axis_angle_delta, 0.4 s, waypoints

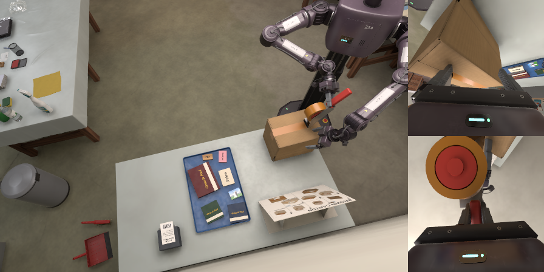R 506 8 414, 86 41 -31, -52 64 -57, 22. L 640 -8 248, -4 -58 -81, 100 -5 -2, 110. Base. Camera 1377 -203 1492, -36 -28 -89, -43 90 -10

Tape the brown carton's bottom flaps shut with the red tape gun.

right position: -4.2 5.5 -1.5; rotation: -0.84 -0.54 0.03 6.0; gripper: 0.0
left position: 0.1 0.1 -0.7; rotation: 0.45 -0.89 0.01 1.2; gripper: 11.0
base: 0.0 0.0 0.0
